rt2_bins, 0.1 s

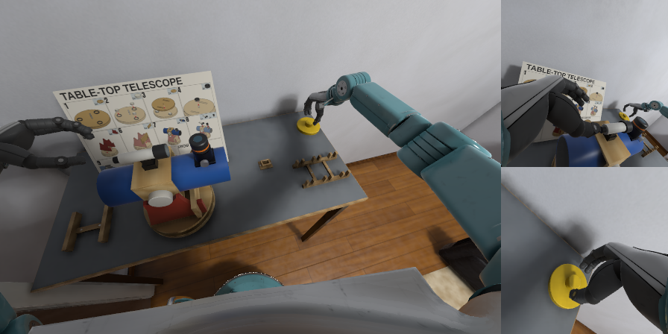R 708 -328 57, 0 0 -100, 99 14 0, 47, tips 15 16 124, 23 78 125, 7 78 125. L 430 279 292, 12 -91 -40, -99 -11 -5, 50, tips 16 -14 125, 23 -79 125, 7 -79 125. Base. Camera 171 -9 549, 55 -7 -83, -13 -99 0

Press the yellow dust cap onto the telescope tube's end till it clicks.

0 128 128 128 128 128 128 131 128 128 128 128 128 128 128 128 128 124 140 114 118 135 143 121 128 128 128 128 128 128 128 128 128 128 128 128
